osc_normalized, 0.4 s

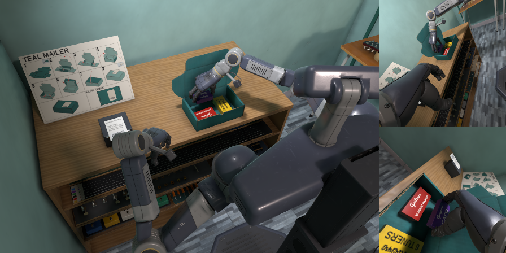R 614 36 921, 26 0 -97, 0 100 0, 77, tips 15 0 126, 23 93 127, 6 90 125, -10 43 56, -22 42 51. L 309 346 1038, 6 -6 -100, -70 71 -9, 59, tips 15 -10 124, 24 -84 125, 7 -84 125, -10 -40 67, -21 -38 59. Base. Camera -267 511 1839, 60 -28 -75, -41 -91 1

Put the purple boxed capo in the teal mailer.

[-0.005, 0.000, -0.317, 0.000, 0.000, 0.000, -0.29, 0.000, 0.000, 0.000, 0.000, 0.000, 0.000, 0.000, 0.000, 0.000, 0.000, 0.000, 0.000, 0.000, 0.000, 0.000, 0.000, 0.000, 0.000, 0.000, 0.000, 0.000, -0.23, 0.000, 0.000, 0.000, 0.000, 0.000, 0.000, 0.000, 0.000, 0.000, 0.000, 0.000, 0.000, 0.000, 0.000, 0.000, 0.000, 0.000, 0.000]
